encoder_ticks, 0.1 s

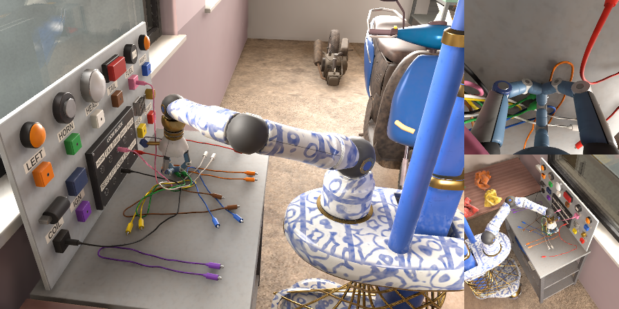R joints -35 66 -78 89 66 69 57, 600 -106 14, 12 -13 -98, -29 -95 9, 0, tips 0 -6 133, 5 4 132, -6 3 132. Torso joints 419. Base. Camera 264 972 742, 11 -85 -51, -99 -13 1
1653,2803,1165,3061,2799,2832,2698,0,0,-6,133,5,4,132,-6,3,132,419,0,0,2048

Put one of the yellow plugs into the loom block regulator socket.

1673,2798,1192,3021,2797,2820,2614,6,0,7,123,-11,-6,118,11,-6,117,419,0,0,2048
